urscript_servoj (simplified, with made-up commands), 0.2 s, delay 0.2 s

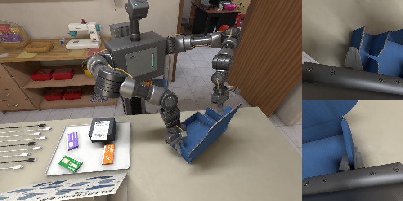R joints 108 8 -120 88 -55 -9 -18, 659 -73 874, 48 7 -88, 14 -99 0, 9. L joints 111 39 -112 108 -62 -10 -11, 603 252 912, 44 -9 -89, 14 -98 16, 0. Torso joints 630. Base. Camera 905 -374 1544, -64 36 -68, 50 87 -1
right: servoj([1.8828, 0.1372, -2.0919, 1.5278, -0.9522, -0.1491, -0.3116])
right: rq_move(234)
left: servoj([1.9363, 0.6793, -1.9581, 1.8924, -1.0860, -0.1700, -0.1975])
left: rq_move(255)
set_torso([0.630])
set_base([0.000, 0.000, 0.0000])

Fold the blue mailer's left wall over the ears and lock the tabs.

right: servoj([1.8647, 0.1385, -2.1000, 1.5251, -0.9348, -0.1656, -0.3211])
right: rq_move(240)
left: servoj([1.7585, 0.9024, -1.9206, 1.9012, -0.7487, -0.1668, -0.3742])
left: rq_move(254)
set_torso([0.632])
set_base([0.000, 0.000, -0.0005])
